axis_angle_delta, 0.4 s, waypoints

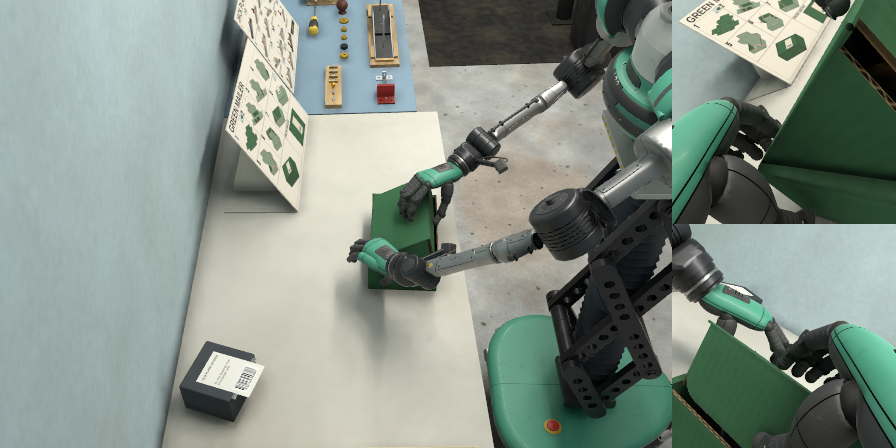R 459 12 930, 32 47 -82, 80 32 50, 62, tips 16 9 124, 21 85 125, 4 86 125, -12 88 122, -28 84 109. L 570 104 860, 24 -30 -93, -57 73 -38, 62, tips 15 -9 124, 21 -85 125, 4 -85 125, -12 -86 122, -28 -88 109. Base. Camera 562 1243 2085, 6 -72 -69, -100 -4 -4

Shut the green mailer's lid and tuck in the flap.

right position: 0.8 0.0 1.6; rotation: -0.06 -1.00 -0.03 11.4; gripper: 6.6; thumb: -0.1 -0.3 0.0; index: 0.0 0.2 0.0; middle: 0.1 0.0 0.0; ring: 0.0 0.0 0.0; little: 0.1 0.2 0.1
left position: 0.0 0.1 0.1; rotation: 0.18 -0.98 0.03 0.1; gripper: 6.2; thumb: 0.0 0.0 0.0; index: 0.0 0.0 0.1; ring: 0.0 0.0 0.0; little: 0.0 -0.1 0.0
base: 0.0 0.0 0.0
